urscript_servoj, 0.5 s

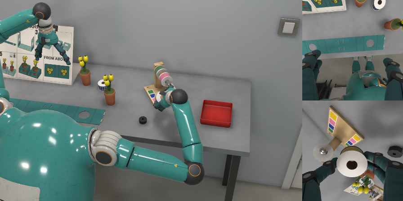R joints 21 75 30 124 -87 68 40, 490 -316 117, 60 49 -63, -79 27 -55, 49, tips 0 -36 145, 12 31 146, -12 32 146. L joints 139 69 -63 101 -56 115 -16, 408 163 289, 0 0 -100, 0 -100 0, 126, tips 0 75 145, 12 -74 147, -12 -74 147. Torso joints 381. Base. Camera -768 -719 1272, 70 25 -66, 32 -95 -2
servoj([0.3718, 1.3019, 0.5319, 2.1578, -1.5223, 1.1919, 0.6941]) # right
rq_move(155) # right
set_thumb([0.000, -0.036, 0.145]) # right
set_index([0.012, 0.031, 0.146]) # right
set_middle([-0.012, 0.032, 0.146]) # right
servoj([2.4243, 1.2095, -1.0929, 1.7633, -0.9694, 2.0082, -0.2813]) # left
rq_move(0) # left
set_thumb([0.000, 0.075, 0.145]) # left
set_index([0.012, -0.074, 0.147]) # left
set_middle([-0.012, -0.074, 0.147]) # left
set_torso([0.381])
set_base([0.000, 0.000, 0.0000])

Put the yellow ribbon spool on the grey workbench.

servoj([0.8059, 1.5816, 0.0333, 2.1735, -1.4711, 1.2721, 0.9552]) # right
rq_move(184) # right
set_thumb([0.000, -0.023, 0.143]) # right
set_index([0.012, 0.020, 0.144]) # right
set_middle([-0.012, 0.022, 0.145]) # right
servoj([2.4223, 1.2099, -1.0933, 1.7641, -0.9700, 2.0066, -0.2821]) # left
set_base([0.000, 0.000, -0.0001])
